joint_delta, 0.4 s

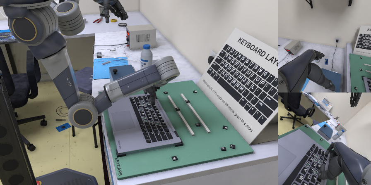R joints 33 25 -18 86 54 -108 -80, 443 -200 49, 2 11 -99, 14 98 12, 23, tips 17 20 108, 17 73 109, 6 44 68, -10 40 60, -22 40 55. L joints -62 84 70 127 -54 -95 -20, 451 137 283, 16 -48 -86, -91 -41 6, 96, tips 15 12 123, 21 -106 124, 4 -106 125, -13 -107 122, -28 -104 102. Torso joints 662. Base. Camera 46 -962 607, 36 77 -53, 90 -43 0

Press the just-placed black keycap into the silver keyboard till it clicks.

R491486524483567516491525t498484516i498517516m500500505r500499504l501499503 B500500500
